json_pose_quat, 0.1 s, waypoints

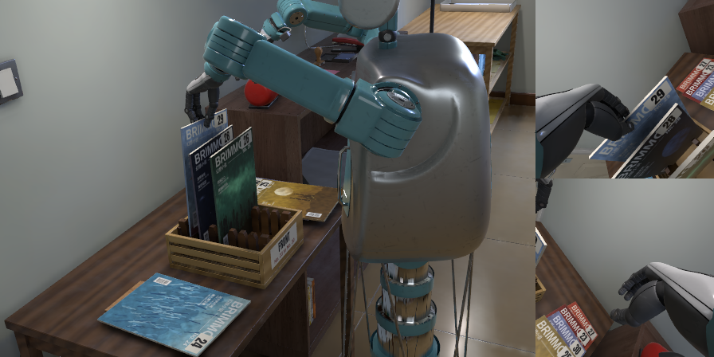R 441 -378 391, 17 0 -99, 99 0 17, 30, tips 15 24 125, 21 69 126, 4 69 126. L 490 -98 354, 3 8 -100, -92 40 0, 0, tips 15 -42 123, 21 -57 124, 4 -55 124. Base. Camera 61 1285 842, 18 -89 -41, -98 -17 -6
{"right": {"position": [0.441, -0.378, 0.391], "rotation": [0.063, 0.705, 0.704, 0.059], "gripper": 0.030, "thumb": [0.015, 0.024, 0.125], "index": [0.021, 0.069, 0.126], "middle": [0.004, 0.069, 0.126]}, "left": {"position": [0.490, -0.098, 0.354], "rotation": [0.036, -0.548, 0.835, 0.025], "gripper": 0.000, "thumb": [0.015, -0.042, 0.123], "index": [0.021, -0.057, 0.124], "middle": [0.004, -0.055, 0.124]}, "base": [0.000, 0.000, 0.000]}

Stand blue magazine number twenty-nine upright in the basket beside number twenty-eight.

{"right": {"position": [0.440, -0.378, 0.391], "rotation": [0.063, 0.702, 0.707, 0.059]}, "left": {"position": [0.490, -0.094, 0.337], "rotation": [-0.002, -0.570, 0.820, 0.045], "thumb": [0.012, -0.047, 0.121], "index": [0.021, -0.054, 0.123], "middle": [0.004, -0.052, 0.123]}}
